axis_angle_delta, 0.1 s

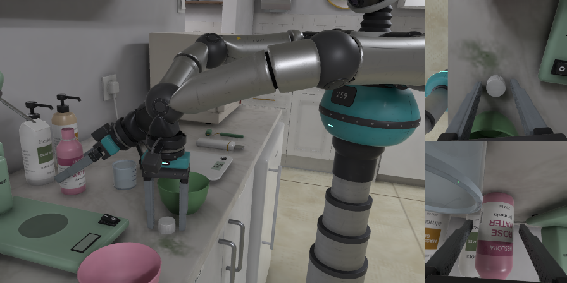R 668 -218 954, 72 -41 -57, 50 87 1, 80. L 530 25 917, 0 0 -100, 85 -52 0, 48. Camera 734 570 1272, -45 -83 -32, -88 47 3

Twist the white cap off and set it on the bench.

right position: -1.6 0.9 1.6
left position: 0.0 0.0 2.0
